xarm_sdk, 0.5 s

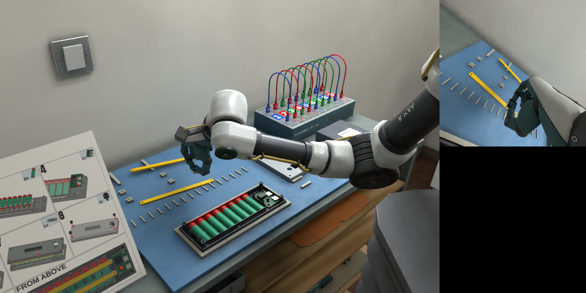R 435 -445 78, 1 -1 -100, 63 -78 1, 7, tips 18 31 107, 18 62 108, 6 45 63, -10 43 56, -22 42 51. Base. Camera 356 305 595, 2 -86 -51, -100 -2 -1
arm.set_servo_cartesian([435.0, -444.6, 78.5, 179.5, 0.0, 38.9])
arm.set_gripper_position(64)
arm.move_thumb(18.2, 30.9, 106.6)
arm.move_index(18.1, 61.6, 108.3)
arm.move_middle(6.2, 44.8, 62.7)
arm.move_ring(-10.4, 43.3, 55.6)
arm.move_little(-22.0, 42.0, 50.7)
base.move(0.0, 0.0, 0.0)

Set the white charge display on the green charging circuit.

arm.set_servo_cartesian([302.4, -420.7, 63.5, 180.0, 0.1, 39.5])
arm.set_gripper_position(0)
arm.move_thumb(18.3, 35.1, 104.6)
arm.move_index(19.1, 55.6, 105.6)
arm.move_middle(6.2, 44.8, 62.6)
arm.move_ring(-10.2, 42.7, 55.8)
arm.move_little(-21.6, 41.9, 50.7)
base.move(0.1, -0.2, 0.0)
